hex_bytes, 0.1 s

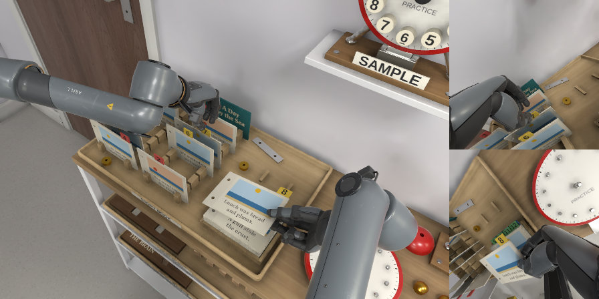R 114 607 355, -89 22 41, 22 97 -4, 0, tips 17 39 122, 24 53 125, 6 51 124, -14 42 56. L -32 572 587, 6 99 8, -58 10 -81, 12, tips 17 -33 123, 25 -61 125, 6 -61 124, -13 -40 66. Base. Camera 727, 2 75 66, 100 -2 0

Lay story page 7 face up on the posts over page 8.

7F782A8097F78277D6FEB800800800800800800800800800800800800800800800800800800E00800800800800800800800800800800800800800800800
